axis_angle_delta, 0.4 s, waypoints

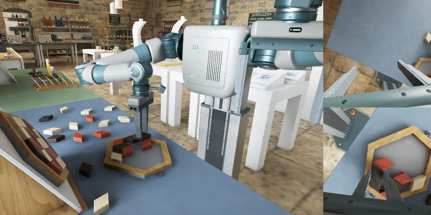R 396 -119 61, 0 0 -100, 95 32 0, 38. L 507 381 315, 0 0 -100, 40 -92 0, 128. Base. Camera 957 475 458, -71 -62 -33, -66 75 2

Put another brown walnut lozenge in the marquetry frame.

right position: 0.0 -0.1 -1.9; rotation: -0.13 0.14 0.98 0.4; gripper: 3.5
left position: 0.0 0.0 0.0; rotation: 1.00 -0.07 0.00 0.1
base: 0.0 0.0 0.0
